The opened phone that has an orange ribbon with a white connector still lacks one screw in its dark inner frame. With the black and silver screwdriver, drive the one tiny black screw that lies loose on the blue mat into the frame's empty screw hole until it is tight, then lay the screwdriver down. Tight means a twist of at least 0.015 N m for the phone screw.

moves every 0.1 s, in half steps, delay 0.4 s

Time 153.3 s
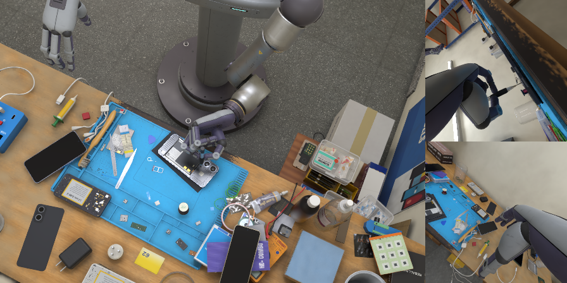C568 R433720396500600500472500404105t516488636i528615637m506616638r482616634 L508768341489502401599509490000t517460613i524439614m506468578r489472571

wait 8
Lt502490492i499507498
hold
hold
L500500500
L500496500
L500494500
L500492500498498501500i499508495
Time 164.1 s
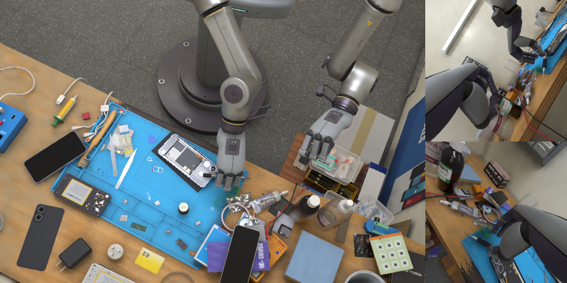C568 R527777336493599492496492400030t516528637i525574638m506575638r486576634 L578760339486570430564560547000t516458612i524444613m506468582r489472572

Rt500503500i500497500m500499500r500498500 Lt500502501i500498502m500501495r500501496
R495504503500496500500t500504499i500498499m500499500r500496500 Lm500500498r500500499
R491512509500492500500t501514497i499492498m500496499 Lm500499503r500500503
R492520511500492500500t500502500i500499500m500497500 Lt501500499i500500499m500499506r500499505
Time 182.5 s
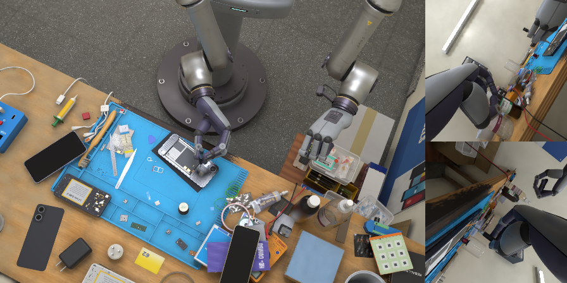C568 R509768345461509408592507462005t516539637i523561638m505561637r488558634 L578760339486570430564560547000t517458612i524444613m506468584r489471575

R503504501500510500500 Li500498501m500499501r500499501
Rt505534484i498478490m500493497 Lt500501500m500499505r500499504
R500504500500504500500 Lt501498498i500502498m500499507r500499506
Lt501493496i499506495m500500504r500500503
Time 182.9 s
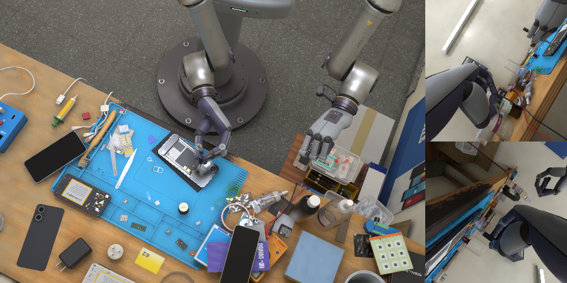C568 R509768345458510410591507459005t516539637i523561638m505561637r488558634 L578760339486570430564560547000t516456611i523446612m506468581r489472571

Lt502491495i500508494m500500499r500500499
Lt501495498i500504498m500501495r500500495
Lt501500500i500500501m500501495
R500502500 Lt500502501i500498502m500501495r500501497
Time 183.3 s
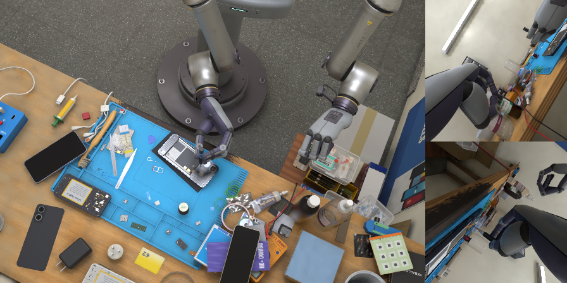C568 R509768345454509412589507454005t516539637i523562638m506561637r488558634 L578760339486570430564560547000t516457612i524444613m505467584r489471574

R500500500 Lt500502501i500498501m500500501r500500501
R500498500 Lm500499504r500500504
R500496500 Lt501498499i500502498m500499507r500499506
R500498500 Lt501493496i499506495m500499504r500500503
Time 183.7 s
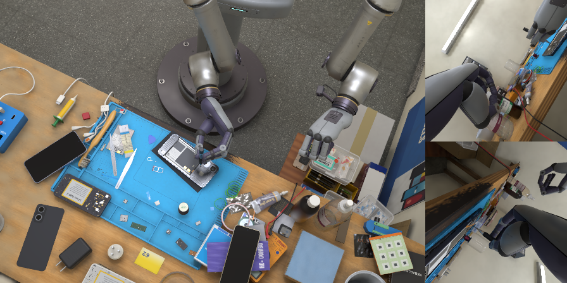C568 R509768345453509412588507454005t516540637i523562638m505561637r488558634 L578760339486570430564560547000t516456611i523446612m506468581r489471572

Lt502491495i500508494m500500499r500500498
R500502500 Lt501495498i500504498m500501495r500500495
R500502500 Lt501500500i500500501m500501495r500500495
R500502500 Lt500502501i500498502m500501495r500501497
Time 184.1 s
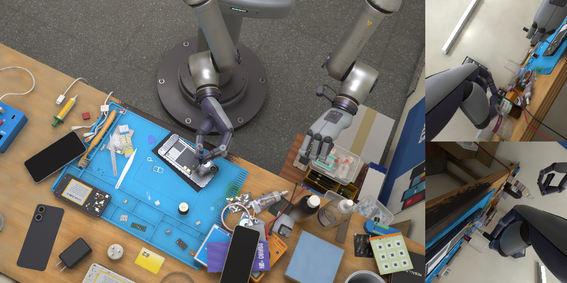C568 R509768345453510412588507454005t516540637i523562638m506561637r488558634 L578760339486570430564560547000t516458612i524444613m505468584r489472575

R500504500 Lt500502501i500498501m500500501r500500501
R500506500 Lm500499504r500500504
R501508502 Lt501498498i500502498m500499507r500499506
Lt501493496i499506495m500499504r500500503
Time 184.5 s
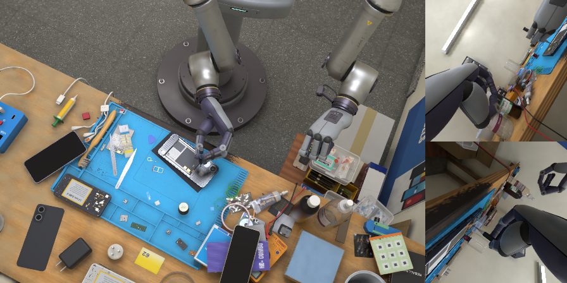C568 R509768345453509412588507454005t516540637i523562638m506561637r488558634 L578760339486570430564560547000t516456611i523446612m505468581r489471572

Lt502491495i500508494m500500499r500500499
Lt501495498i500504498m500501495r500500495
Lt501500500i500500501m500501495r500500495
Lt500502501i500498502m500501495
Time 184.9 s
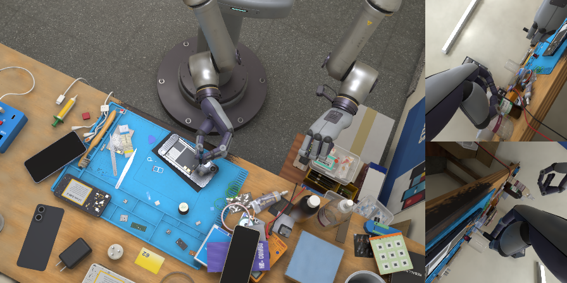C568 R509768345453509412588506454005t516540637i523562638m505561637r488558634 L578760339486570430564560547000t516458612i524444613m505468583r489472573

R498508501503500501500 Lt500502501i500498501m500500501r500500501
Lm500499504r500500504
R501508502503500501500 Lt501498499i500502498m500499507r500500506
R501508502502500504500 Lt501493496i499506495m500499504r500500503
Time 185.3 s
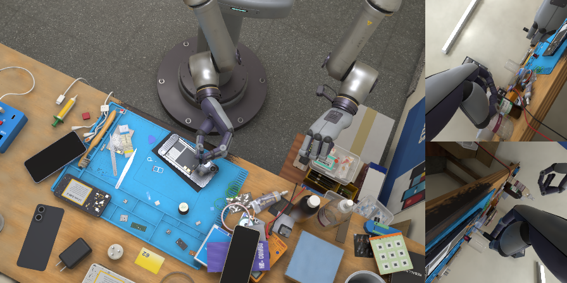C568 R509768345453509412588506454005t516540637i523562638m505561637r488558634 L578760339486570430564560547000t516456611i523446612m505468581r489472572

Lt502491495i500508494m500500499r500500499
Rt506534484i498478489 Lt501495497i500504497m500501495r500500495
R499506503502500499500 Lt501500500i500500501m500501495
Lt500502501i500498502m500501495r500500496
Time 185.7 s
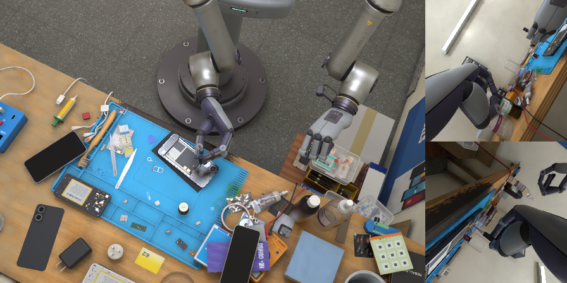C568 R509768345453509412588507454005t516540637i523562638m506561637r488558634 L578760339486570430564560547000t516458612i524444613m505468584r489472575

Lt500502501i500498501m500499501r500500501
R500508500 Lm500499504r500500504
Lm500499507r500500506
Lt501495497i500504497
